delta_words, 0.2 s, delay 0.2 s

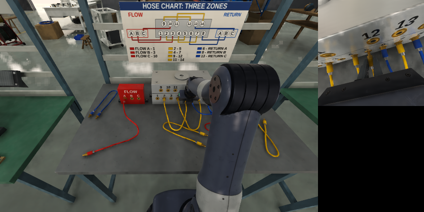R 167 527 596, 0 87 49, 100 0 0, 15. Base. Head 0 44. Camera 585, 0 69 72, 100 0 0

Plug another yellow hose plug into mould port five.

R left 1 away 9 tipaway 0 close 15 B500500500 E499500
